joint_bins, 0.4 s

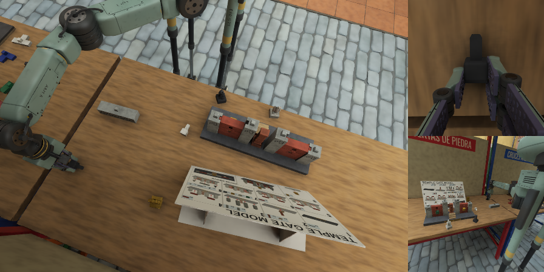R joints 45 91 -90 55 -85 90 -79, 865 -189 23, 0 7 -100, 100 -2 0, 23. Torso joints 616. Base. Camera 891 274 761, -36 -8 -93, -34 94 5

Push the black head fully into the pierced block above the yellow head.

134 133 130 145 131 131 148 32 128 128 128 128
